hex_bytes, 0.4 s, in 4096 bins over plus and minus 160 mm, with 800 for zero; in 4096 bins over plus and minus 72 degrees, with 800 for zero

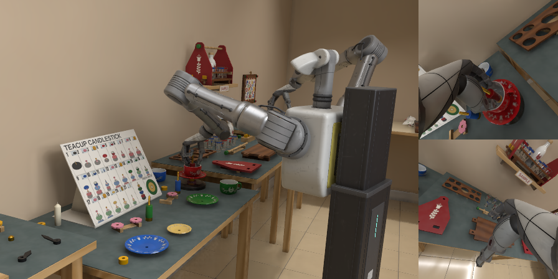R 365 239 2115, 0 100 0, -76 0 65, 104, tips 9 -10 133, 25 112 135, 7 113 135, -11 113 131. L -51 455 1855, 0 100 1, 91 0 -41, 36, tips 14 -25 134, 25 -76 135, 8 -78 136, -11 -44 71. Base. Camera 570, 1 19 98, 100 -5 0

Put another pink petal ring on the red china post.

8008008008008008000008008008008008008008008008008008008007C97F95A07FF8007F26627E687480480178A8017ED7AA807800800800800800800
